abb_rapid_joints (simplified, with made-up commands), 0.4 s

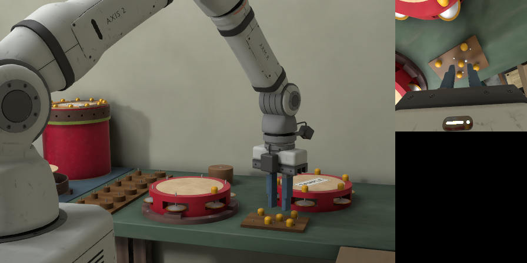R joints 30 54 85 0 40 1, 597 -305 47, 1 0 -100, -51 -86 -1, 26. Torso joints 511. Base. Camera -573 -436 397, 95 25 -16, 25 -97 -2
MoveAbsJ [29.7,54.1,85.1,0.5,40.5,0.5], v10, fine, tool0;
g_MoveTo 25.6;
Set_torso [511.0];
Set_base [0.0,0.0,0.0];

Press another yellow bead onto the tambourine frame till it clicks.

MoveAbsJ [29.8,56.5,84.3,0.5,38.7,0.4], v60, fine, tool0;
Set_base [-0.2,0.0,0.0];
